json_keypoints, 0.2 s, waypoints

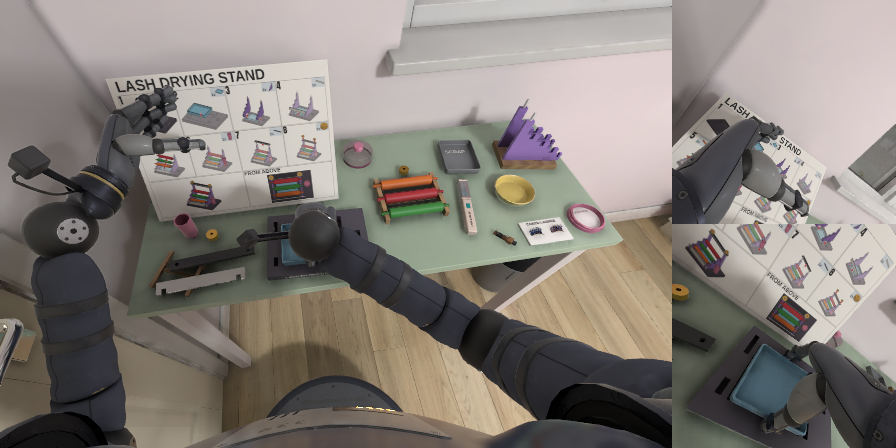R 456 37 30, 1 0 -100, 100 5 1, 90, tips 15 -6 124, 24 99 126, 7 99 125, -10 42 56, -22 41 51. L 533 218 288, 54 -84 -9, -84 -52 -18, 96, tips 15 12 123, 21 -106 124, 4 -106 125, -13 -107 122, -28 -104 102. Base. Head -3 57. Camera 120 -3 605, 55 -3 -84, -5 -100 0
{"right": {"points": [454.2, 36.7, 149.7, 400.7, 34.4, 29.0, 510.5, 39.6, 30.3], "thumb": [14.9, -5.6, 124.4], "index": [24.2, 99.3, 125.5], "middle": [6.6, 99.3, 125.0], "ring": [-10.4, 42.4, 56.2], "little": [-21.9, 41.4, 50.7]}, "left": {"points": [468.9, 319.1, 299.1, 484.8, 188.5, 277.8, 581.9, 248.3, 298.9], "thumb": [15.0, 12.0, 123.1], "index": [21.1, -105.6, 124.2], "middle": [4.0, -106.2, 125.3], "ring": [-12.6, -106.9, 121.5], "little": [-28.1, -104.4, 102.2]}, "base": [0.0, 0.0, 0.000], "head": [-0.048, 0.993]}

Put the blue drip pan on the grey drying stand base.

{"right": {"points": [454.9, 36.6, 147.7, 408.1, 34.7, 27.4, 503.2, 39.3, 28.0], "thumb": [15.9, 13.3, 127.1], "index": [23.0, 89.9, 126.9], "middle": [6.5, 90.5, 125.7], "ring": [-10.6, 42.6, 55.9], "little": [-21.4, 41.0, 51.6]}, "left": {"points": [469.2, 319.1, 299.2, 485.0, 188.4, 277.9, 582.2, 248.3, 298.9]}}
